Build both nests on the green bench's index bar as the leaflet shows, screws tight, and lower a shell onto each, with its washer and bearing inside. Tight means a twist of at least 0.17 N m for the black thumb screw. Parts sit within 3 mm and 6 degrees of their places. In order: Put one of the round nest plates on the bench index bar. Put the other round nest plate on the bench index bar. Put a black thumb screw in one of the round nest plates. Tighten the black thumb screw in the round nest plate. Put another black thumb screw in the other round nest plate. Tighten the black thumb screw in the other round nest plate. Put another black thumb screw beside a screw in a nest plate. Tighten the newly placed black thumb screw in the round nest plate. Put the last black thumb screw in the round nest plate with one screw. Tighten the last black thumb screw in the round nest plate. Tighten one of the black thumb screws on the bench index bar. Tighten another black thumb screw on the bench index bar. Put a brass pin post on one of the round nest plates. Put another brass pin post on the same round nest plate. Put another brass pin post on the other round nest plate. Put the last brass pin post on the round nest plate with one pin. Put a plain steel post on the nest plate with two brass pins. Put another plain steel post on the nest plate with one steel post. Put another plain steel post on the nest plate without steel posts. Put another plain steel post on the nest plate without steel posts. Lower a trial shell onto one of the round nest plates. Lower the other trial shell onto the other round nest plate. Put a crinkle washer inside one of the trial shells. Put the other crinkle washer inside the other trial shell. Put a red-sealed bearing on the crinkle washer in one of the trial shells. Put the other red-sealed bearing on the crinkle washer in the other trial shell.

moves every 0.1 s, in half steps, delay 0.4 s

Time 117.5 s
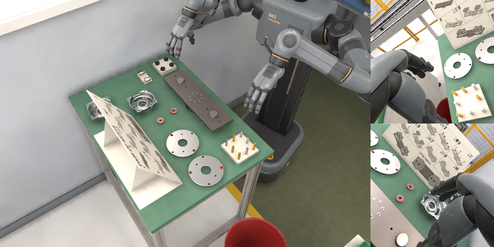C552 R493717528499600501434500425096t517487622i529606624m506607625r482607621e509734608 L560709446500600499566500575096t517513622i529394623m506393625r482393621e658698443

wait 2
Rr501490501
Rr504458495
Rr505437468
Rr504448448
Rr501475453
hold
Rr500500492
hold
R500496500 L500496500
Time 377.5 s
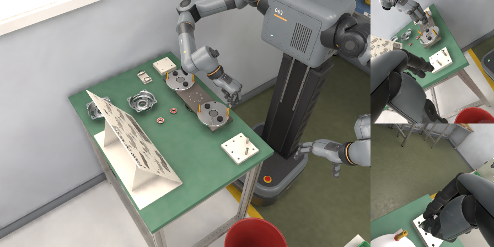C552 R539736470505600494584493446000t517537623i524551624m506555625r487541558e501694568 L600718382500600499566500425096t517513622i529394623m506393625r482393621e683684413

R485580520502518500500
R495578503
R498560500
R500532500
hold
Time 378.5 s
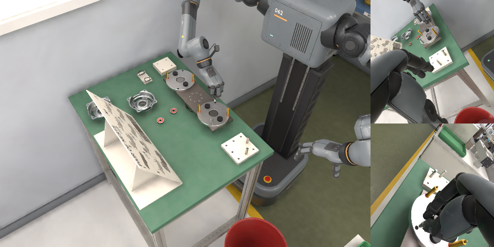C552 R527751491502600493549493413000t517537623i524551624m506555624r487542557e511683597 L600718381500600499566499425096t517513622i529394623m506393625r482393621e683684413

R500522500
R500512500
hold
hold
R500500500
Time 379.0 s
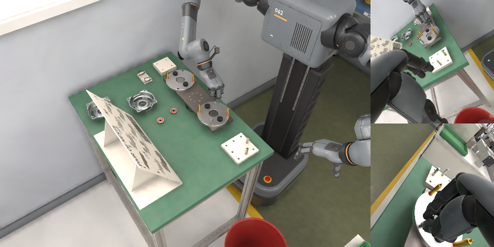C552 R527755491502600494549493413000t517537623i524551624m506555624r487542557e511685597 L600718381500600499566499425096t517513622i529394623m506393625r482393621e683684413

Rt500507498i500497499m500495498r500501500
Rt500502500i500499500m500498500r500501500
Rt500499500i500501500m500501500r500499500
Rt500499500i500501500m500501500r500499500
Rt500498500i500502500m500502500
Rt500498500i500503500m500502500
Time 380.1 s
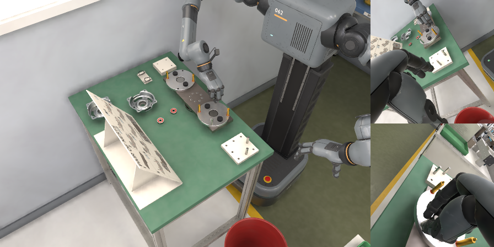C552 R527756491502600494549493413006t517534623i524554624m506558625r487542557e511686597 L600718381500600499566499425096t517513622i529394623m506393625r482393621e683684413

Rr500499504
hold
hold
R500496500
R500470500
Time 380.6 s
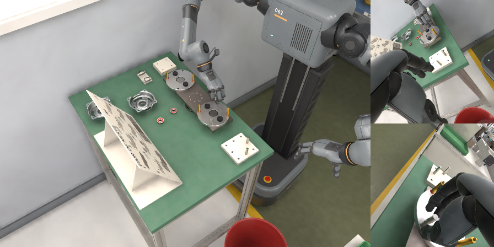C552 R527756491502600494549493413024t517527623i525567624m506567624r487540565e511686597 L600718381500600499566499425096t517513622i529394623m506393625r482393621e683684413

R503442496
R515432476500494500500
R531438454500486500500
R542466431500480500500
R550496416500476500500
R553514410500474500500
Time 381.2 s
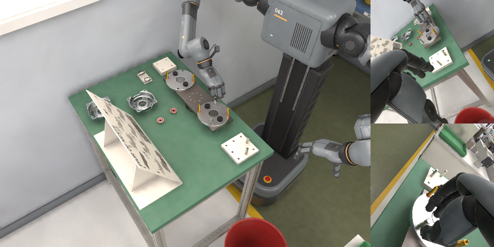C552 R527750490502600493549493413024t517527623i525567624m506567624r487540566e511683597 L600718381500600499566499425096t517513622i529394623m506393625r482393621e683684413

R554518413500472500500
R556520413498472500500
R554522413498472500500
R554528415500474500500
R550536418500476500500
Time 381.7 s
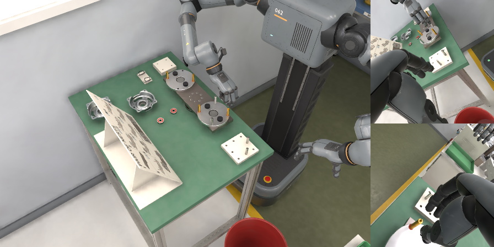C552 R538743472503600494564493424024t517527623i525567624m506567624r487540566e503694576 L600718381500600499566499425096t517513622i529394623m506393625r482393621e683684413

R539556435498480500500
R529572453498484500500
R515566478
R505550495
R500534502
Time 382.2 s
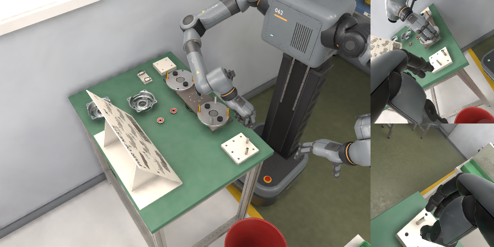C552 R553751448505600496582494443024t517527623i525567624m506567624r487540566e505705545 L600718381500600499566499425096t517513622i529394623m506393625r482393621e683684413

R500522502498500500500
R498510500
hold
hold
R500500502
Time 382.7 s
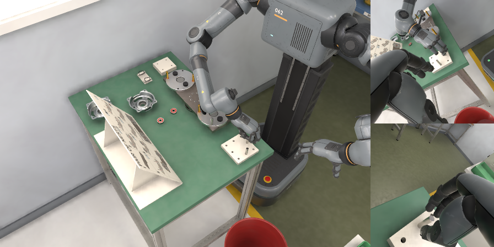C552 R557766442506600496586493449024t517527623i525567624m506567624r487540566e511711537 L600718381500600499566499425096t517513622i529394623m506393625r482393621e683684413

hold
hold
Rt500505500i500496500m500496500
R500500500500500502500
Rm500496500
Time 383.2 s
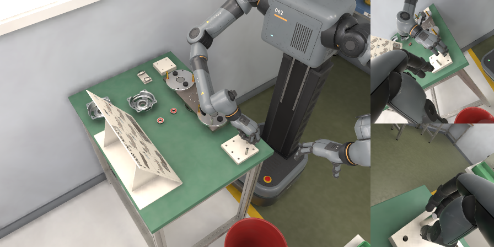C552 R557767442506600495586493449024t517527623i525567624m506567624r487540566e511712537 L600718381500600499566499425096t517513622i529394623m506393625r482393621e683684413

Rt500504500i500496500m500496500
Rt500504500i500496500m500496500
Rt500504500i500496500m500496500
Rt500504500i500496500m500495500
Rt500504500i500496500m500495500
Rt500504500i500496500m500495500
